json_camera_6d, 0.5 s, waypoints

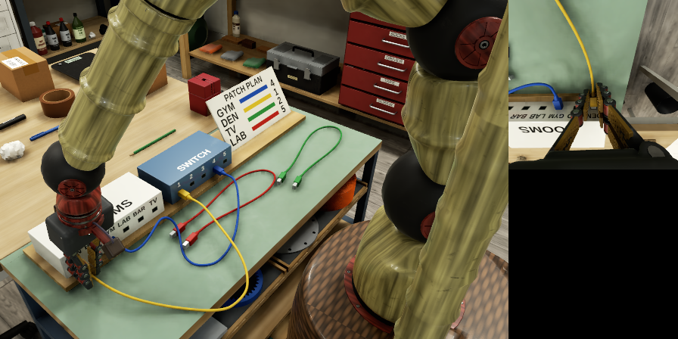R -302 185 802, -20 68 71, -60 49 -64, 13. Base. Camera 670, 0 -80 -60
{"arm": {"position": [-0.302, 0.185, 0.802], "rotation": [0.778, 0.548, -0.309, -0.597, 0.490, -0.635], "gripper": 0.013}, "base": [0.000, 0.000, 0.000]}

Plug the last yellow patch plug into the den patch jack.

{"arm": {"position": [-0.305, 0.184, 0.802], "rotation": [0.781, 0.499, -0.375, -0.610, 0.482, -0.629], "gripper": 0.000}, "base": [0.000, 0.000, 0.000]}
